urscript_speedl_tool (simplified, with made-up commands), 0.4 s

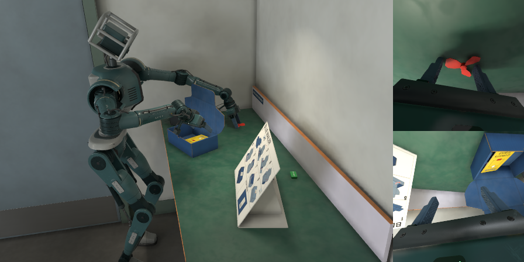R -17 717 1584, 44 71 54, -78 1 63, 93. L 206 928 2080, 33 94 -9, 28 0 96, 65. Base. Camera 944, -2 42 91, 100 6 0

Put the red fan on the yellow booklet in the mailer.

right: speedl(in_tool([0.000, 0.000, 0.000, 0.00, 0.00, 0.00]), a=5)
right: rq_move(40)
left: speedl(in_tool([0.000, 0.000, 0.000, 0.00, 0.00, 0.00]), a=5)
left: rq_move(127)
set_base([0.000, 0.000, 0.000])
